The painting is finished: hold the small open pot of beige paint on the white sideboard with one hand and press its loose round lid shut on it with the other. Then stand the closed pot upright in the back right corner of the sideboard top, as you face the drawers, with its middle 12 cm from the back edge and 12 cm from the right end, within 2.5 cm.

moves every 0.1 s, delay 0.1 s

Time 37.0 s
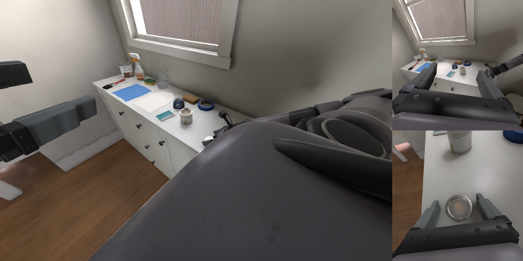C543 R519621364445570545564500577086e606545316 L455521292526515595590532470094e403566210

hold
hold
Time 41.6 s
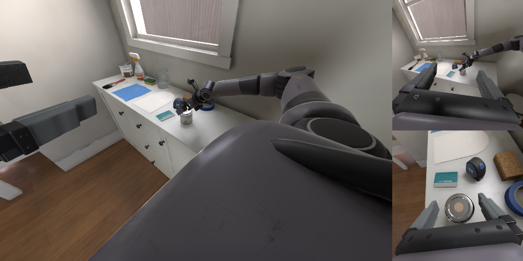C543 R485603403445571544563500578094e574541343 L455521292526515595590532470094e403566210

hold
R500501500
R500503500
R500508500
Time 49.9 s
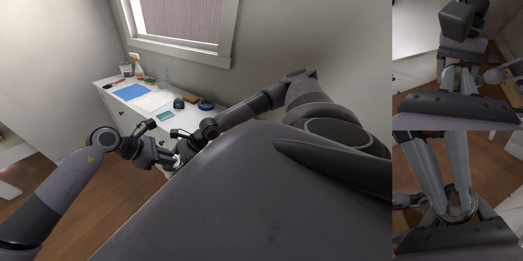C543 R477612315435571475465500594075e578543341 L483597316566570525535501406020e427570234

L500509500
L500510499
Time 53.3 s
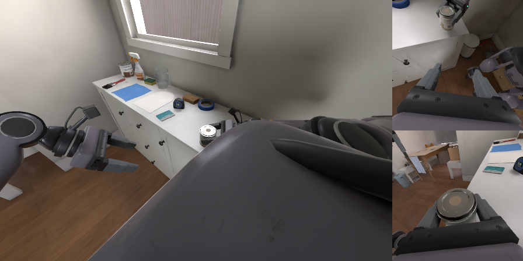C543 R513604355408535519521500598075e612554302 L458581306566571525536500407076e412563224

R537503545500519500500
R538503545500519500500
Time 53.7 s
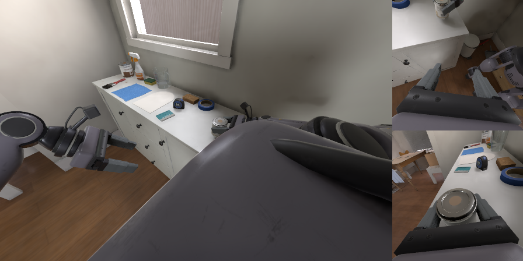C543 R529605374417535543546500589075e613557297 L458581306566571525536500407076e412563224

R538503544500518500500
R537503542500518500500
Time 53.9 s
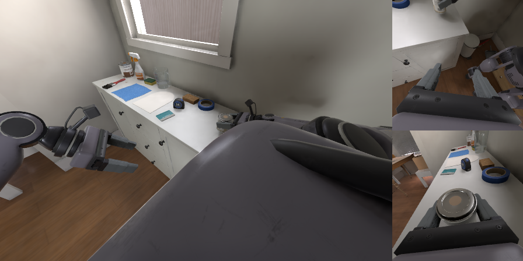C543 R537606384423535553557500582075e612558297 L458581306566571525536500407076e412563224

R535504539500517500500
R528506531500514500500
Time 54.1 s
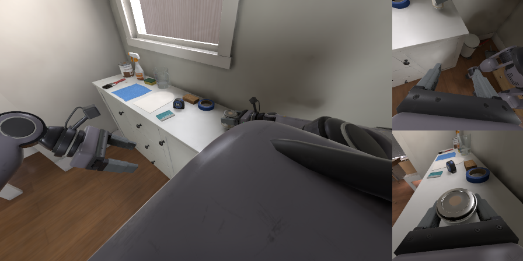C543 R545607393431535563567500574075e612560298 L458581306566571525536500407076e412563224

R520508522500511500500
R511510513500508500500
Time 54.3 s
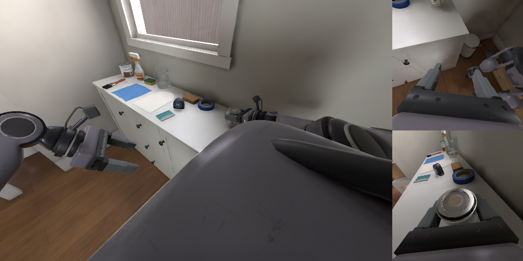C543 R552608400438535570575500566075e611561300 L458581306566571525536500407076e412563224

R505510506500506499500
R502508502
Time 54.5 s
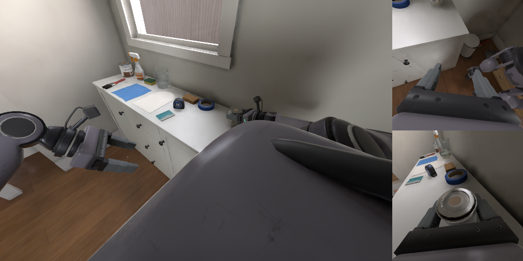C543 R555610403442535574579500561075e610563300 L457581306566571525536500407076e412563224

R500505501500502500500
hold
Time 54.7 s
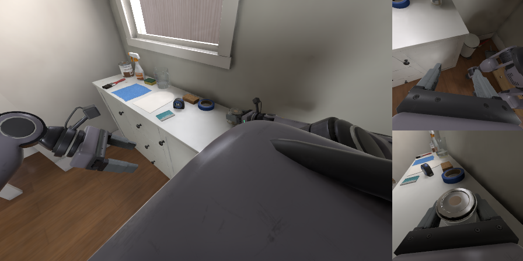C543 R555612404445535576581500559075e609565300 L457581306566571525536500407076e412563224

R500500500
R500500499
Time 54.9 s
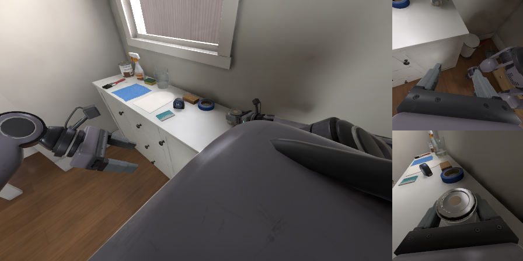C543 R555613404446535576582500558075e609566300 L457581306566571525536500407076e412563224

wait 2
R500502499
R500504500
R500499500
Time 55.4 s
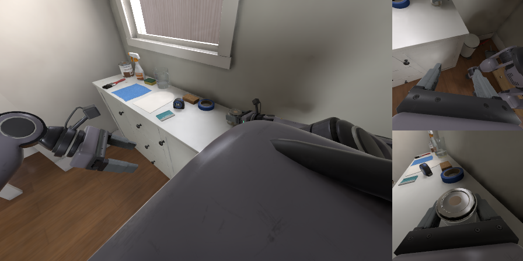C543 R555613404446535576581499558075e609566300 L458581306566571525536500407076e412563224

hold
hold
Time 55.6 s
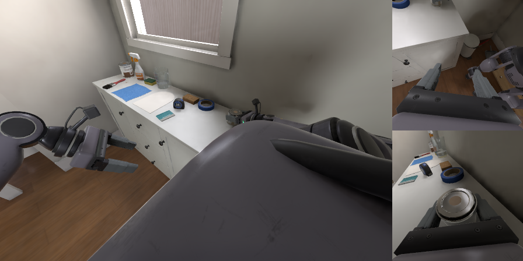C543 R555613404446535576581499558075e609566300 L458581307566571525536500407076e412563225

hold
hold
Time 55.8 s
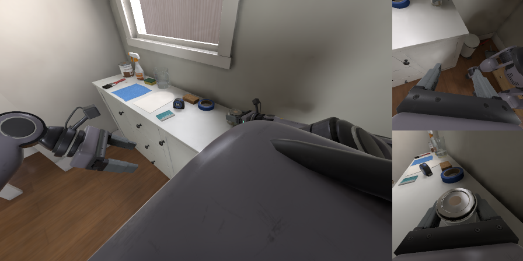C543 R555613404446535576581500558075e609566300 L458581306566571525536500407076e412563224

hold
R500500500500500500519
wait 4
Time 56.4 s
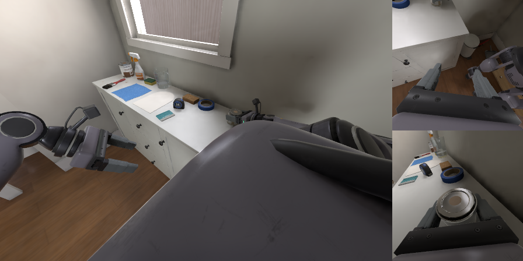C543 R555613404446535576581500558075e609566300 L458581306566571525536500407076e412563224

hold
hold
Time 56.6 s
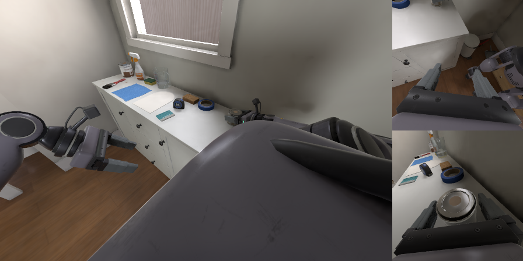C543 R555613404446535576581500558094e609566300 L458581306566571525536500407076e412563224

hold
R501500499
R503498496
R506495491
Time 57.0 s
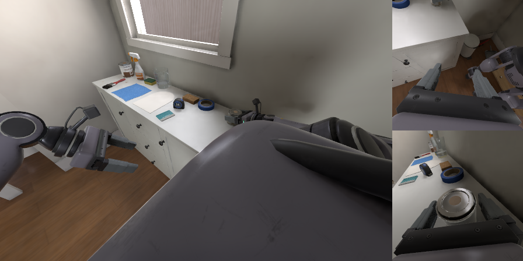C543 R556613404446535576581500558094e609566300 L458581306566571525536500407076e412563224

R511491485
R515489479499500499500
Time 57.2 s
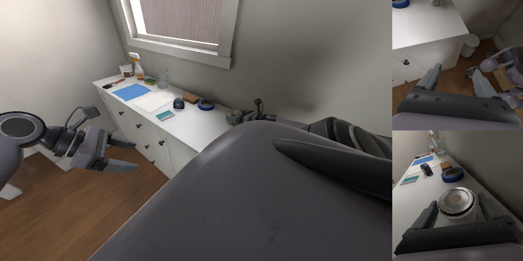C543 R557611401446535576581500558094e610565298 L458581306566571525536500407076e412563224

R519485473497500498500
R522481471494499496500
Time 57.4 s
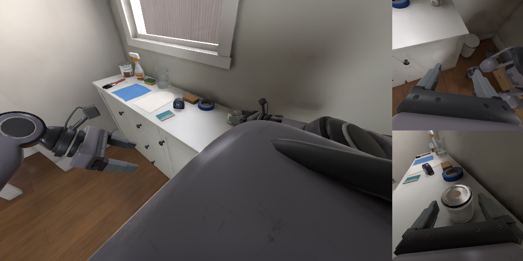C543 R562608395446538576582500558094e614558291 L458581306566571525536500407076e412563224

R523478470491499494500
R521478471489500492500
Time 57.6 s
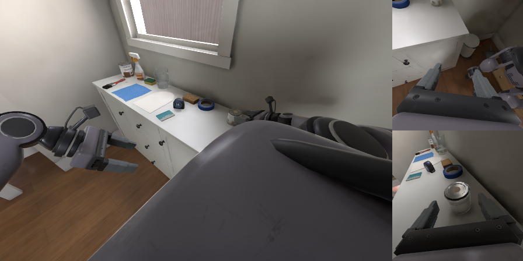C543 R566604390447542574581500559094e616553289 L458581306566571525536500407076e412563224

R516482476490500493500
R511488484493500495500
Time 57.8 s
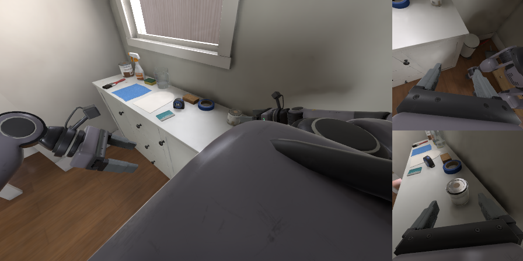C543 R570599384450551570581499558094e618539287 L458581306566571525536500407076e412563224

R506494492
R502498498499499500500
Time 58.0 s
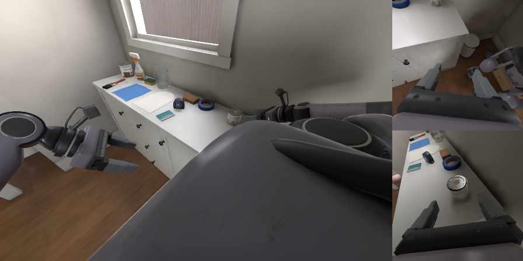C543 R572597381452556568581499558094e618530286 L458581307566571525536500407076e412563225

hold
hold
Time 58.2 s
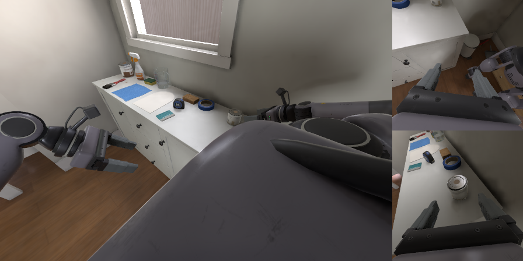C543 R572597381451556567581500559094e617529285 L458581306566571525536500407076e412563224

hold
hold
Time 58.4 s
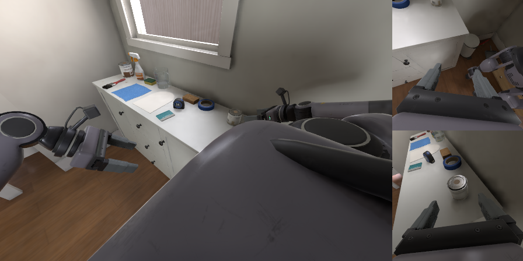C543 R572597381451556567581500559094e617529285 L458581306566571525536500407076e412563224

hold
hold
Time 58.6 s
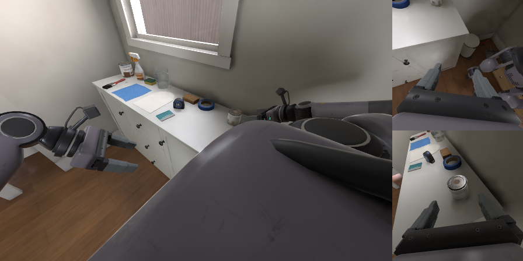C543 R572597381451556567581500559094e617529285 L458581306566571525536500407076e412563224

hold
hold
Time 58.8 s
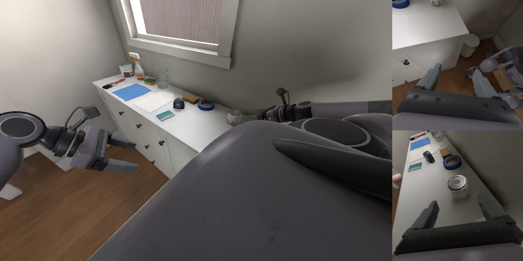C543 R572597381451556567581500559094e617529285 L458581306566571525536500407076e412563224

hold
hold
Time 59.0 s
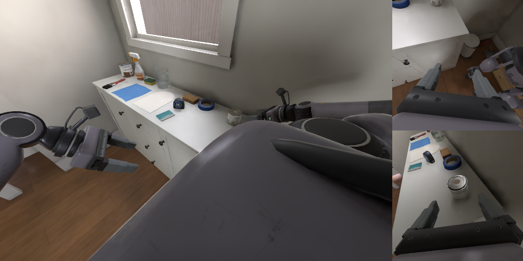C543 R572597381451556567581500559094e617529285 L458581306566571525536500407076e412563224

done
